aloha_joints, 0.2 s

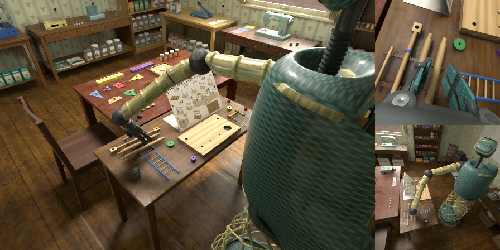R joints 89 -6 48 60 -79 -82 -20, 804 75 89, -5 -50 -87, -99 10 0, 37. Torso joints 804. Base. Camera -87 604 977, 56 -55 -62, -70 -72 0
[1.549, -0.113, 0.846, 1.041, -1.387, -1.437, -0.355, 0.33, 0.804, 0.000, 0.000, 0.000]

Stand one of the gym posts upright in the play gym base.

[1.530, -0.123, 0.832, 1.027, -1.391, -1.421, -0.359, 0.33, 0.804, 0.000, 0.000, 0.000]
